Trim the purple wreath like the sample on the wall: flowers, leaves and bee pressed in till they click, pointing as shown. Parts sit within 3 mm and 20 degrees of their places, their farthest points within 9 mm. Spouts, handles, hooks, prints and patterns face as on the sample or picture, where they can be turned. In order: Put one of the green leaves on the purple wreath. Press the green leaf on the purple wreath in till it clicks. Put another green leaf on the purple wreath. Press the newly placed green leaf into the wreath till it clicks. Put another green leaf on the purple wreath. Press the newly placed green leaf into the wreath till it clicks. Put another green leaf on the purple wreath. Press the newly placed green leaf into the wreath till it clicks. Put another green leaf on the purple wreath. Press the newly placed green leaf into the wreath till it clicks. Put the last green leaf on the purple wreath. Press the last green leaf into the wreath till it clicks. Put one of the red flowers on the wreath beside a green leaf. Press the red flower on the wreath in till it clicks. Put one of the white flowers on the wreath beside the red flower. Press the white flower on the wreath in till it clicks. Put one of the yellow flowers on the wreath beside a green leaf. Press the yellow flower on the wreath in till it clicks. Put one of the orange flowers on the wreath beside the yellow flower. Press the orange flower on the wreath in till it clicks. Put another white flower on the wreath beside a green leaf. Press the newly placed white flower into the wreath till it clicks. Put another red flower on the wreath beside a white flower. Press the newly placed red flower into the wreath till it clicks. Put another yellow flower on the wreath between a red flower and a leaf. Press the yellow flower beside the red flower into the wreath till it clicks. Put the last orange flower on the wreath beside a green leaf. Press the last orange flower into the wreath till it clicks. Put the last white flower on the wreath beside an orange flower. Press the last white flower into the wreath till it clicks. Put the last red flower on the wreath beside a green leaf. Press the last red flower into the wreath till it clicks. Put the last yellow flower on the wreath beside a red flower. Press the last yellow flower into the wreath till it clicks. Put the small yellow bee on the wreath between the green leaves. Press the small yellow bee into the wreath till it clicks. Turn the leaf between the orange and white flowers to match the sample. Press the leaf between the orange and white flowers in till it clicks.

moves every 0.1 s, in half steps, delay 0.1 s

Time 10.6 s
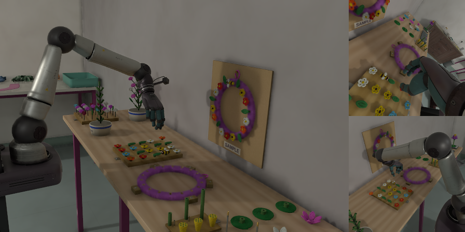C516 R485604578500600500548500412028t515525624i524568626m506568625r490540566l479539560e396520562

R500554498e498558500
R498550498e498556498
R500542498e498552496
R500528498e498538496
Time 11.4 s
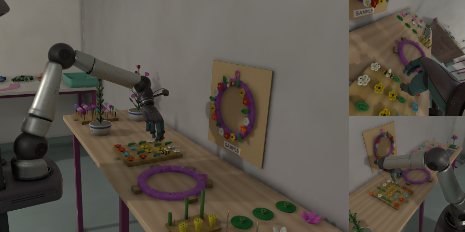C516 R485616578500600500548500413028t515525624i524568626m506568625r490540566l479539560e396534561

R500506498
R502534490
R504566482500504500500
R506592480
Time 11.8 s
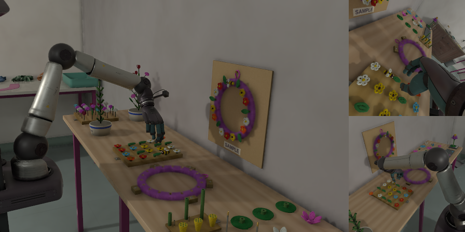C516 R485619577500600500548500412028t515525624i524568626m506568625r490540566l479539560e396534562

R504598486502506500500
R502580492
R500554496
R500528496
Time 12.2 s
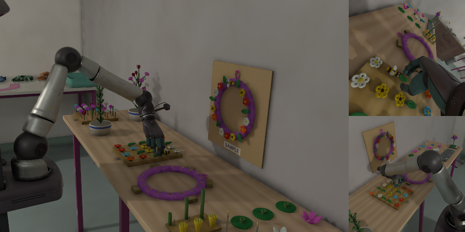C516 R486633575500600500546500411028t515525624i524568626m506568625r490540566l479539560e400537566

hold
hold
hold
R498504498
R498498498t501505500i500494500m500496501
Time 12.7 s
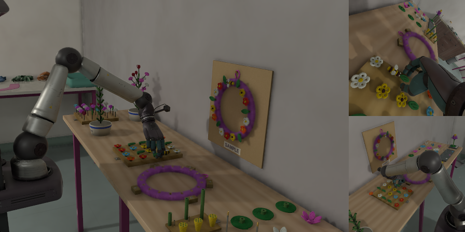C516 R486634575500600501546501411028t515525624i524568626m506568625r490540566l479539560e401538567

hold
Ri500494500m500496500
Rt500504500i500499500m500495500
Rt500504500m500495500
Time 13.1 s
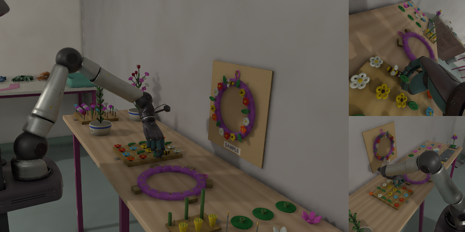C516 R486634575500600500546501411020t515529624i524564626m506564625r490540566l479539560e400538567

Rm500495500
Rt500502500
Rt500505498i499494498m500498498r500500499l500500499
Rt500511496i499491497m500495497r500500497l500500497
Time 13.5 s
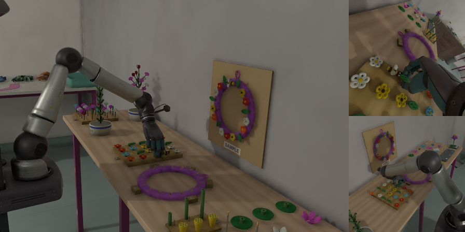C516 R486634575500600500546500411016t516531625i524565626m506560626r490540566l479539560e400538567

Rt501515495i499489497m500493497l501500497
Ri499493498m500493497r500500497
R500490498r500500497l501501498
R500480498l501500498
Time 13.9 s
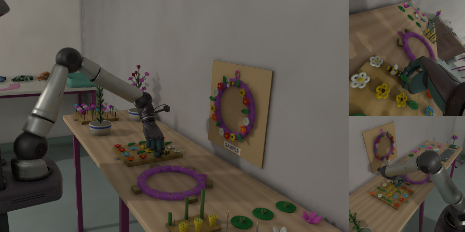C516 R486634575500600500546500411013t515533624i524561625m507560625r490540563l479539557e400538567

R500466498r500500497l500500498
R500456496r500500497l500500498
R512448488500496500500
R527444475500492500500r500501497l500501498
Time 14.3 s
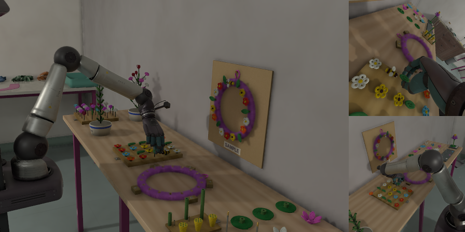C516 R486629575500600500546500411013t515532624i524561625m507560625r490540559l479540554e399537566

R547446457500486500500
R565454439500482500500
R581468426500476500500r500501499l500501499
R596480414500472500500
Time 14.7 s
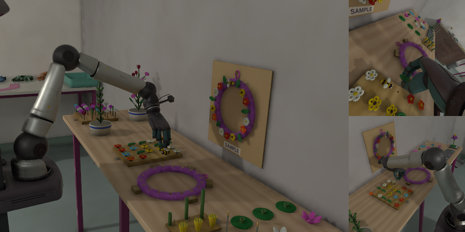C516 R493621569500600500552500415013t515532624i524561625m507560625r490541557l478541552e400535562

R604492408500470498500
R606504406500470498500r499501499
R598512410500470498500
R590518420500472498500
